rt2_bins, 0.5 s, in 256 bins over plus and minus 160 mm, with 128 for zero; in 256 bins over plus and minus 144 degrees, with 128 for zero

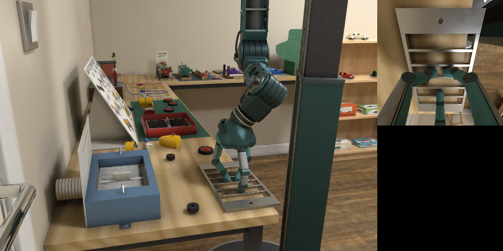R 91 280 15, 0 0 -100, -100 6 0, 38, tips 0 -16 152, 14 8 152, -43 25 152. Base. Camera 20 1047 401, 23 -92 -30, -97 -24 0

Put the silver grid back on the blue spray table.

0 128 128 128 128 128 128 236 128 134 128 123 125 128 133 125 128 128 128 128
